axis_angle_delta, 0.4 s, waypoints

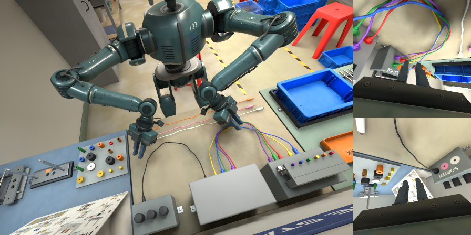R 484 -308 929, 47 -50 -73, 73 68 0, 19. L 489 130 931, 48 51 -72, -73 68 -1, 19. Base. Camera 781 -130 1538, -57 3 -82, 25 96 -14

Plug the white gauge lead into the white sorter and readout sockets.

right position: -7.6 1.3 -2.8; rotation: -0.02 0.01 -1.00 27.3
left position: -7.5 12.7 -3.0; rotation: 0.01 0.00 1.00 28.6
base: 0.0 0.0 0.0
